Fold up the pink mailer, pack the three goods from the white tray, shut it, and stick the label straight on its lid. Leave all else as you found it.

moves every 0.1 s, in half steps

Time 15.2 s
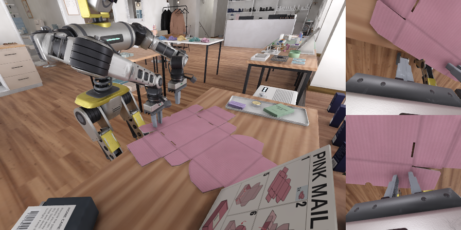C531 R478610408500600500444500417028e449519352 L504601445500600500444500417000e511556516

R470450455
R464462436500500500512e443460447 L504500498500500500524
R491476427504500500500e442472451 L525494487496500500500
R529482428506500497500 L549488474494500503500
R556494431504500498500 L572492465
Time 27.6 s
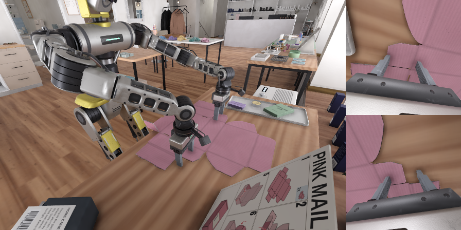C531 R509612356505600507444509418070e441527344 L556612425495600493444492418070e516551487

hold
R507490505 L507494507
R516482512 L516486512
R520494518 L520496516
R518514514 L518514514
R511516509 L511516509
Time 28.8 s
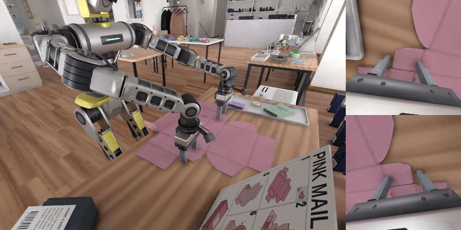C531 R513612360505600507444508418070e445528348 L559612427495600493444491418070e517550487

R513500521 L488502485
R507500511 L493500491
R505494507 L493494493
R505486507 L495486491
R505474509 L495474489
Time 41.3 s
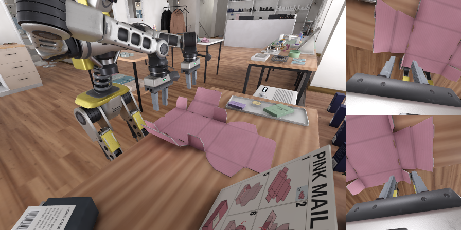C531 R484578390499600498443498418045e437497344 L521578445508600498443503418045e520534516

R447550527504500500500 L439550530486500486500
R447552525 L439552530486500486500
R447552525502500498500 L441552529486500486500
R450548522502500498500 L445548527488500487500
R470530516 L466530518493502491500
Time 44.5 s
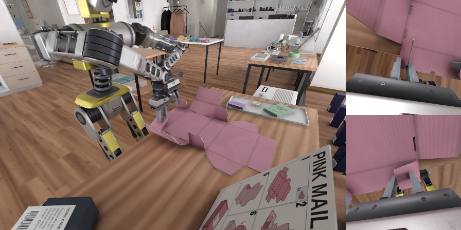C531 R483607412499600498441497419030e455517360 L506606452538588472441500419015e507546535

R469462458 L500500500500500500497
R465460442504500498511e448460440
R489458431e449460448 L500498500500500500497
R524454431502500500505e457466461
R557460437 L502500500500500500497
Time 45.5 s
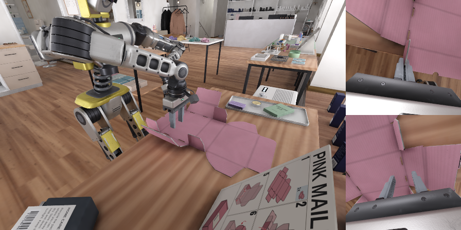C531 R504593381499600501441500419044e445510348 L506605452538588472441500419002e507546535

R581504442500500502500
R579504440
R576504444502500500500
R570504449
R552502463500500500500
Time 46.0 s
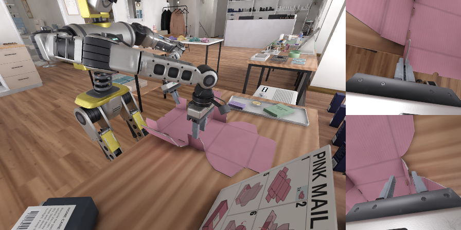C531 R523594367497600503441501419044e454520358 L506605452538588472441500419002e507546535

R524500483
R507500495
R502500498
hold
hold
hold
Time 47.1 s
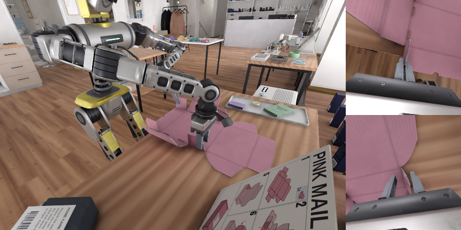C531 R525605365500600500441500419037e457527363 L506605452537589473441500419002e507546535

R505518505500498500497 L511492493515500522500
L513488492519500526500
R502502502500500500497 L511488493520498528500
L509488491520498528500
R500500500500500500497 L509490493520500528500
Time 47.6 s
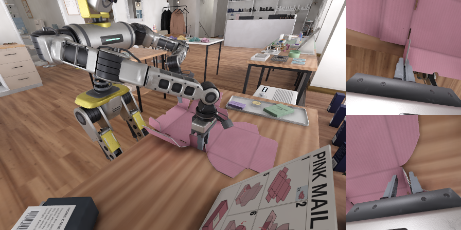C531 R526606365500600500441500419028e457529365 L509602449515598489442500419002e513544527

L509492493520500528500
R500500500500500500497 L511492493520500528500
R500500500 L511492493520500528500
R500500500500500500497 L511494493522500530500
L511496491522500530500
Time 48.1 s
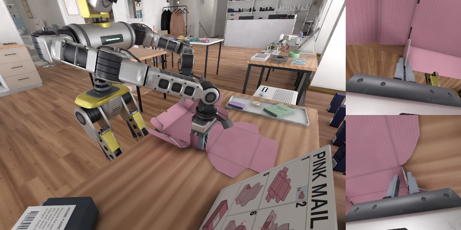C531 R526606365500600500442500419022e457529365 L513600447490599507441500419002e517543517

R500500500500500500497 L518496486519500526500
L544504468512500517500
R500500500500500498497 L570514449503500506500
R500494500493500489500 L569534451497500494500
R496488502483500478497e474448451 L554554465493498489500
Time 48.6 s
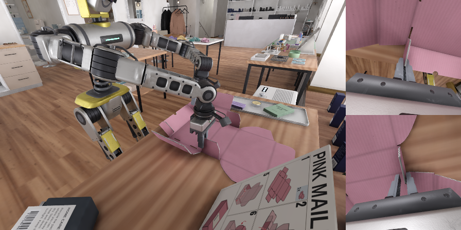C531 R526605365506600496442500419013e456527362 L526600437484598511441499419003e520543502

R493484505478500472500 L534568482492498485500
R491486507478502470497 L517566494492500487500
R491484509480500470500 L506552499497500492500
R489486509480500470497e481464480 L504540501
R487488510480500472500e484482482 L500536504
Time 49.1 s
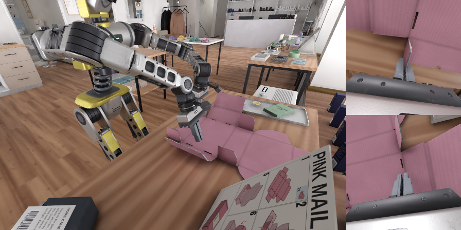C531 R522601368533591476442500419005e450513353 L529607434492600505441500419003e519546501

R489492509480500472497e486498484 L501536506502500502500
R491492507478500470500e488508485
R489492509478502470500e490516487
R489492511478502470500e498512496
R488496514480500470500
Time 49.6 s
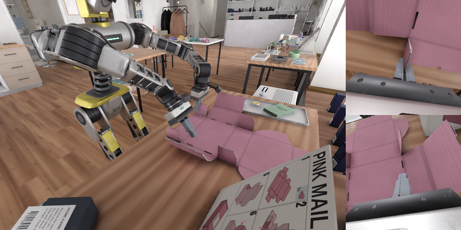C531 R518598370553575461441500419000e448515350 L529607434492600505441499419003e519546501

R465506528486500482500
R441518544495500493500
R443534541
R463542529
R482538516
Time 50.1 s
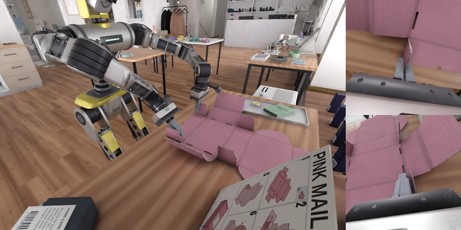C531 R506604379560568457441501419000e449522352 L529608434492600505441499419003e519546502

R491530507
R498518502
hold
hold
hold
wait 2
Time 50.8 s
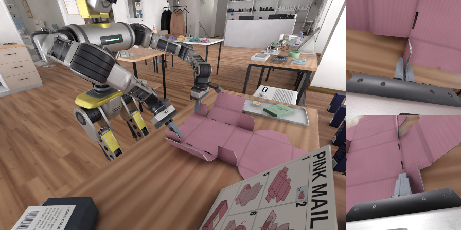C531 R505607380560568457441500419000e450524353 L529608434492600505441499419003e519546502

hold
R504504498
R506504497
hold
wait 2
R502488502505500507500 L500516504
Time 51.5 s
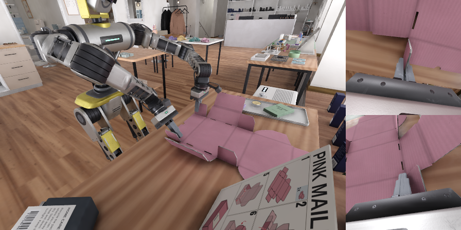C531 R505607380560568457441500419000e450524353 L529608434492600505441499419003e519546502

R500474504510500515500 L499502504502500500500
R500464504512500519500 L482498514
R499464504512500517500 L459498527
R498466502512500517500 L439500542
R502470500512500519507 L429500549
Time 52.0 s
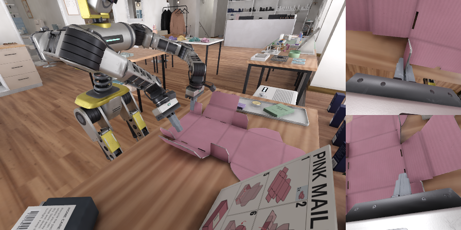C531 R505599381549580465441500419000e447515349 L522607440492600506441500419003e518546508

R507474495512500517500 L426500551
R509480493512500517508 L427500549500498500500
R512488486512500517500 L440502540
R518492482512500517507 L455502530500500500532
R522496479512498517500 L476502515
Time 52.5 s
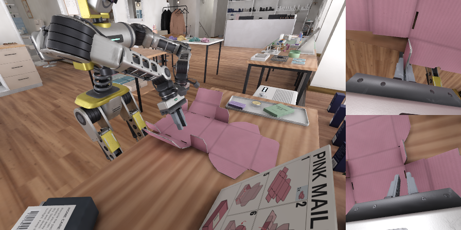C531 R508594378535590474441500419018e444510347 L505607451492600506442500419003e515546520

R523500477512498517508 L493500505498500498500
R523502475512500517500 L500498500493500489500
R523500475512500517507 L504498500485500480500
R523498475512500519500 L504496500481500474500
R523500475512500519508 L504496498480500472500
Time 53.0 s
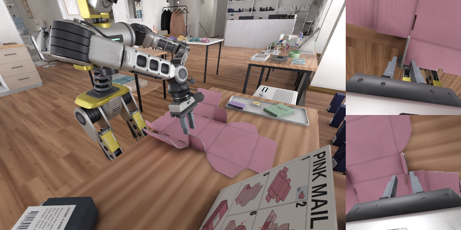C531 R514594371520597486441500419033e445512348 L505607452505600497442500419035e513545525

R523502475512500517500 L504494498481500474500
R523500475510500517507 L504494498483500474500
R523498475510498517500 L504494498483500474500
R523498475512498517508 L504494500481500474500
R523498475512500517500 L504492500480500472500
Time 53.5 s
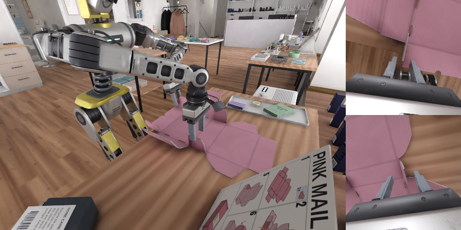C531 R521593365504600497442500419056e450518353 L506605451529594480442500418035e510546531

R521498477510500515500 L504492500483500474500
R512500486507500509500 L502496498488500485500
L502498500495500495500
R502500498
L500500500
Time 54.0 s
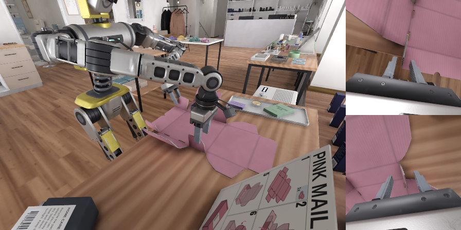C531 R523593362497600503442500419056e455522359 L506604451540587472442500418035e507546534

hold
hold
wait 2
R496498500
hold
hold
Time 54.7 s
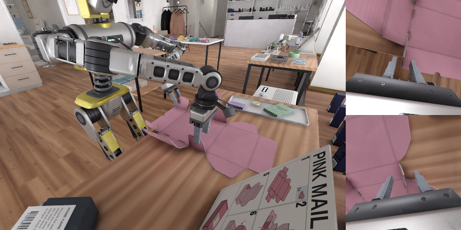C531 R523593362497600502442500419056e454522358 L506604451540587472442500418035e507546534

hold
R486520514507500509497
R473540526512502517496 L502500498502500502497
R483552524510502513497 L507500493505502505500
R500550518503500506500 L513498488507502509497
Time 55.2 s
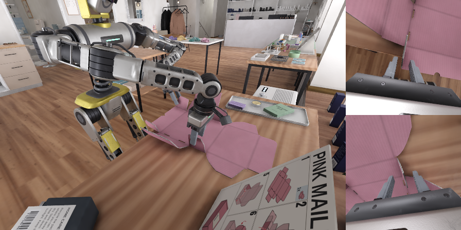C531 R520600365490599508441500419050e456527361 L507604450538588473442500419032e508546533

R508534513500500502497 L509498491505500509500
R507514507 L504500498502500504497
R502502502500500500497
L500500500500500500497
R500500500500500500497
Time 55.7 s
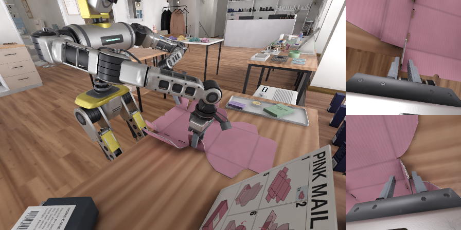C531 R521604367488599508441500419044e458530366 L508604449535590475441500419022e509546532

L500500500500500500497
R500500500500500498497
L500500500500500500497
R500500498500500500497
L500500500500500500497
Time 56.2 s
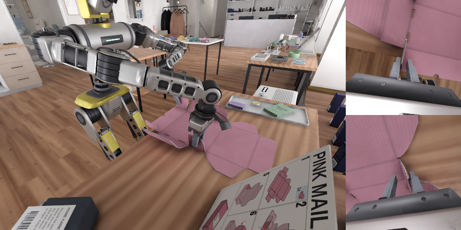C531 R521604367489599508441500419035e457530365 L508604449535590475441500419016e509546532

R500500502500500500497
L500500500500500500497
R500500500500500500497
L500500500500500500497
R500500500500500500497
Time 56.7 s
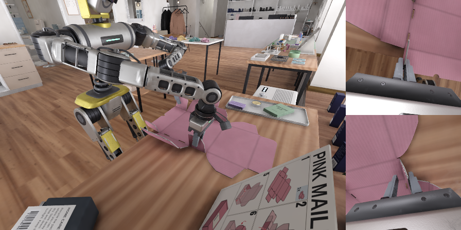C531 R521604367489599508441500419029e457530365 L508604449535590475441500419005e509546532

L500500500500500500497
R500500500500500500497
hold
R500500500500500500497
hold
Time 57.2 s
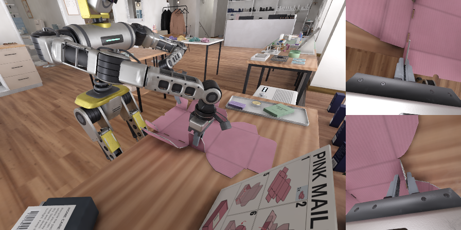C531 R521604367489599508441500419020e457530365 L508604449535590475442500419002e509546532

R500500500500500500497 L500500498500500500508
hold
R500500500500500500497 L500500500
hold
R500500500500500500497
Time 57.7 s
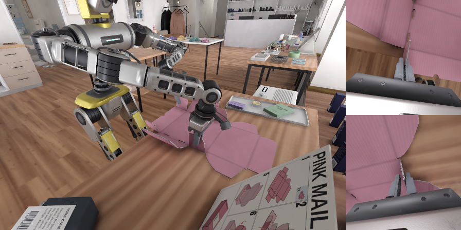C531 R521604367489599508441500419014e457530365 L508604449535590475442500419002e509546532

hold
R500500500500500500497
hold
R500500500500500500497
hold
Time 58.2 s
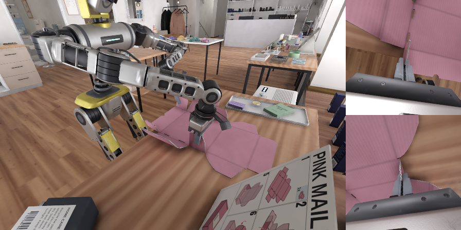C531 R521604367489599508441500419002e457530365 L508604449535590475442500419003e509546532

hold
L502498498505500507500
L504496498510500515500
L506496497512500519508
L504496498514500518500
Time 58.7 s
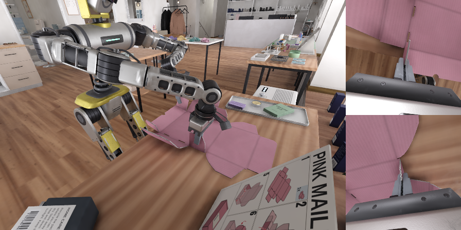C531 R521604367489599508441500419002e457530365 L509603449527594481442500419003e511545529

L507496495517500522500
L509492493519500526500
L513492492520500530500
L513492490520500530500
L513492490520500528500
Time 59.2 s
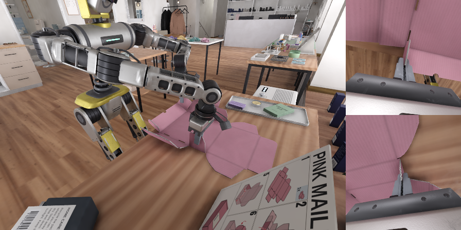C531 R521604367489599508441500419002e457530365 L511600447503600498441500419003e516543520

R500500500500500498500 L513492490520500528500
R498498502493500491500 L513494490520500528500
R495494505485500480500 L513496488519500526500
R491494507481500474500e467452444 L528500478512500517500
R487494510480498472500 L548506464505498507500
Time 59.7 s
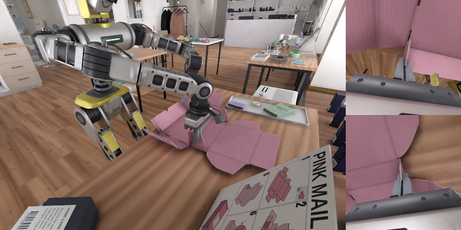C531 R520603367502600498440499420002e452523356 L515599444481597515441500420003e519543508

R486494516480498472500 L557516457496498497500
R487496522482496472500 L555528457488498485508
R487498522482494472500 L540534469485496480500
R485498522482494472500 L526530479485496478500
R484500520482494472500 L513522488488498483500
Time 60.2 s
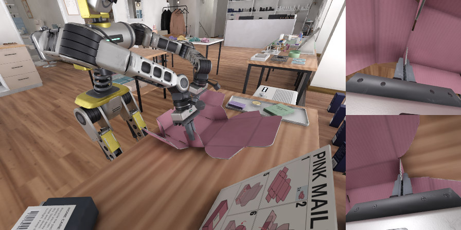C531 R517601369526594479439499421002e447513350 L526602437486598510441500419003e520544502

R486502520480494472500
R486504518480494472500
R486504518480494472500 L500508496
R486506518480496472500
R486508518479496474500
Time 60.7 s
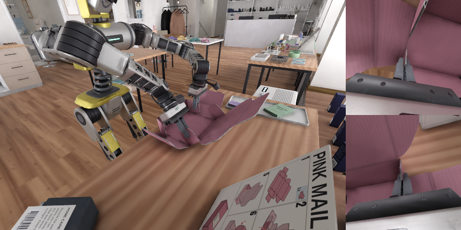C531 R513600372553575461440500420002e448514350 L527604436491599507441500419003e520544503

R483514522486496482500
R473524527
R470534532
R470544534
R474552533
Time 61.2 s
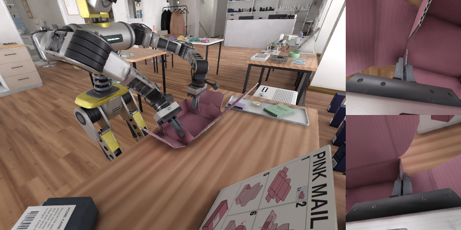C531 R508600375558567453437501422003e450518352 L526604437492599507440501420004e519544503

R478556531500486504508 L505508491498496500508
R483552526
R490546519496488499508 L507510489
R503530510493488493500
hold
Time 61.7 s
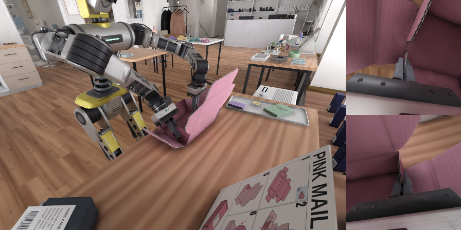C531 R505605378555572457438501422004e450519352 L526604437491599507441501419004e519544503

hold
R506516501500490504500 L503508492
R508508499510490517500 L501508494
R510508501517490524500 L501512494
R506510503522494528500 L500514496
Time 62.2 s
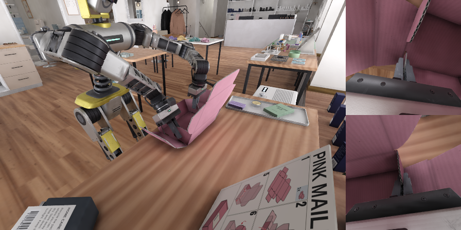C531 R506605377548580464440500420003e448516350 L526604436491599507441500419004e520544503

R503516506519496526500 L500518496
R501522508515496520500 L501520496
R499526508508496513500e500524498
R499528506e497530494
R500524504502498504500e495524495
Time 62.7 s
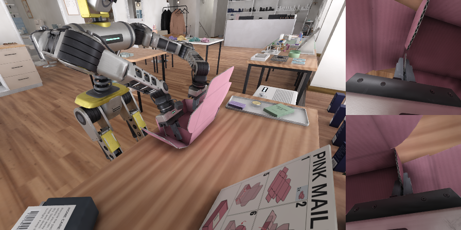C531 R505608378538588472441500419003e447517349 L527606436491599507441500419003e519545503

Re500514500
hold
hold
L500508498500500500508
hold
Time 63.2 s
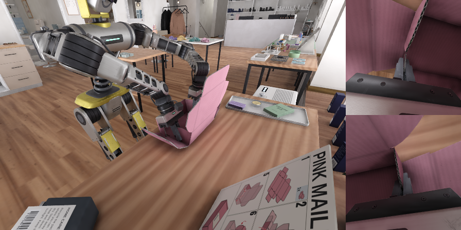C531 R505609378537589473441500419003e447518349 L527606436491599507441500419003e519545503

hold
hold
hold
L501512496507500509500
L505520493512500519500
L507526493514500518500
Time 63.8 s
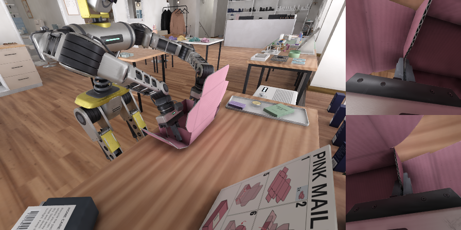C531 R505609379537589473441500419003e447519349 L527608436482597514441500420003e519545498

L507530493510500515500
L505526495
hold
R502508500
hold
hold
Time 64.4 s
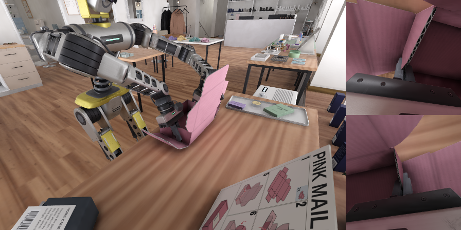C531 R505609378537589473441500419003e447519349 L528610435477596517440500420003e519546493

R500514500491500489500
R498518500483500478500
R498516500488500481500
hold
R498514502498500496500
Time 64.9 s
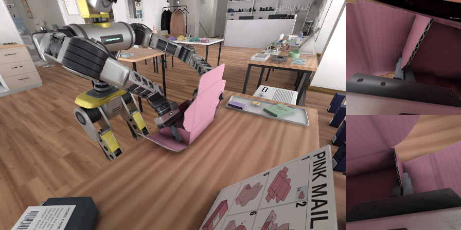C531 R505610378546582466441500420003e447521350 L528610435477596517440500420003e519546493

hold
hold
L500506500500498500519
L500496498498498498500
L504462498487496490500
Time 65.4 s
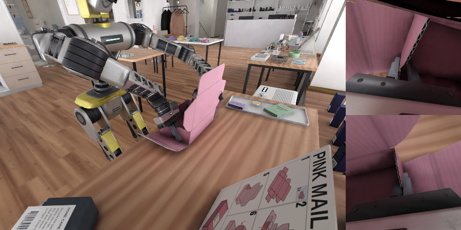C531 R505609379546582466441500420003e448521350 L528609434477596516441499419022e519547493

L507426495474494483500
L512412499468494482500
L517418504468494482500
L529434519468494482500
L543450535468494482497
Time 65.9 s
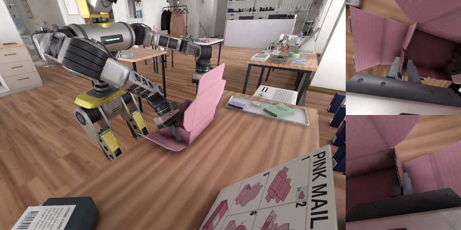C531 R505609379546582466441500420003e448521350 L533589437495599486444485418019e520539512

L556462547470494482500
L563468555470492482500
L560474561468492482500
L554480566468494482495
L543488571470494482500
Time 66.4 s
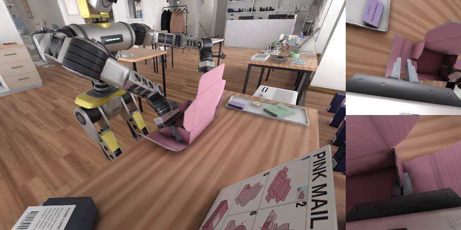C531 R505609379546582466441500420003e448521350 L548581453513590458446471421014e510533537

L531498575470494482500
L512520565470494486500
L496544547475496491500
L476570521481496496500
L464590500486496500500
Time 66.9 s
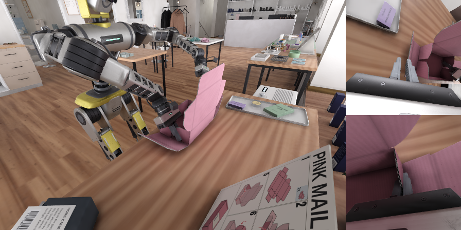C531 R505609379546582466441500419003e448521350 L547592465523577440446459427014e496526554

L457598491488498503500
R498516498 L454596484489498505500
L443578465491500507500
R507516511500496496508 L434558438496504513505
R512514529505488493508 L442504423494506513500
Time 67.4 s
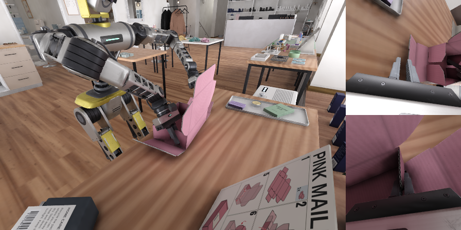C531 R504610375543581461437497423006e448521350 L538604461523571434450451429018e496530553

R513514537509486495508 L452462423491506511517
R504514501500498496497 L485448443493502507500
L492454438495504509511e523508477
L505470423499506508500e537528457
L519480411505506507500
